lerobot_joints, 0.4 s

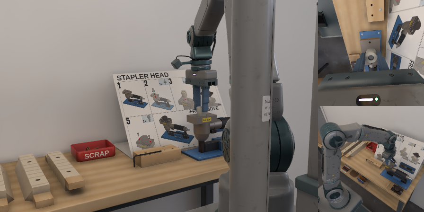R joints 26 13 4 108 -2 60 69, 468 -164 160, -1 0 -100, 100 0 -1, 31. Torso joints 416. Camera -392 457 355, 87 -47 -18, -48 -88 -3
{"j1.pos": 25.6, "j2.pos": 12.8, "j3.pos": 4.4, "j4.pos": 107.8, "j5.pos": -1.6, "j6.pos": 59.8, "j7.pos": 69.3, "grip.pos": 28, "t1.pos": 416.0}

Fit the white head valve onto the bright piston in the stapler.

{"j1.pos": 25.5, "j2.pos": 13.0, "j3.pos": 4.4, "j4.pos": 108.4, "j5.pos": -1.6, "j6.pos": 59.1, "j7.pos": 69.3, "grip.pos": 25, "t1.pos": 416.0}
